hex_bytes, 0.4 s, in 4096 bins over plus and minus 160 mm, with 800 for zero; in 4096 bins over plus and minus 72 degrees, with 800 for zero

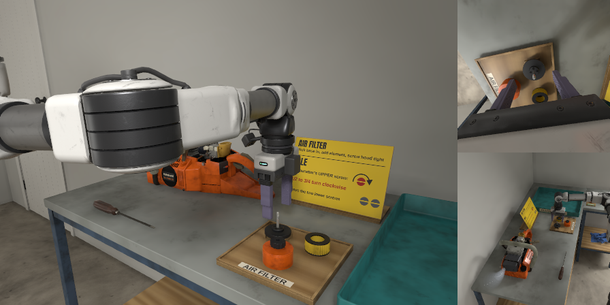R 94 279 632, 0 100 0, 59 0 80, 74. Base. Camera 364, -1 24 97, 100 4 0

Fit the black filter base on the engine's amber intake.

7FE809A5E8008007D253C800800800
